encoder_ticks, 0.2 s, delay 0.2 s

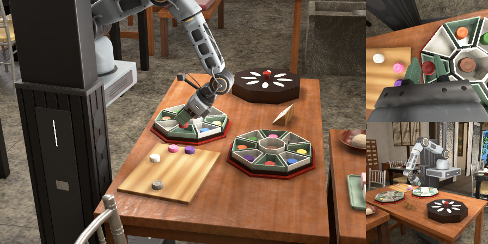R joints 93 59 94 -8 71 -4, 18 -339 85, -10 70 -71, 99 13 -2, 31. Torso joints 545. Base. Camera -1519 -919 834, 85 32 -42, 34 -94 -2
3103,2715,3122,1953,2861,2001,31,545,0,0,2048

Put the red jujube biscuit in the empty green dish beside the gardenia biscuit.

3095,2728,3120,1967,2851,2009,29,545,0,0,2048
